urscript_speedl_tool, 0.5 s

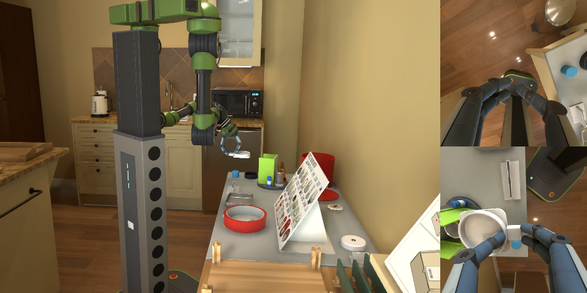R 62 475 1896, 10 99 -1, -99 11 9, 23, tips 0 -21 146, 12 19 146, -12 19 147. L -69 485 2144, 0 100 0, 80 0 -60, 8, tips 0 13 146, 12 -12 146, -12 -12 147. Base. Camera 656, 0 23 97, 100 -1 0

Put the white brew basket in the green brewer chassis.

speedl(in_tool([0.001, 0.006, 0.061, 0.00, 0.00, 0.00]), a=5) # right
rq_move(238) # right
set_thumb([0.000, 0.001, -0.003]) # right
set_index([0.000, 0.000, 0.000]) # right
set_middle([0.000, 0.000, 0.000]) # right
speedl(in_tool([0.000, 0.001, 0.061, 0.00, 0.00, 0.00]), a=5) # left
rq_move(239) # left
set_thumb([0.000, 0.000, 0.000]) # left
set_index([0.000, 0.000, 0.000]) # left
set_middle([0.000, 0.000, 0.000]) # left
set_base([0.000, 0.000, 0.000])
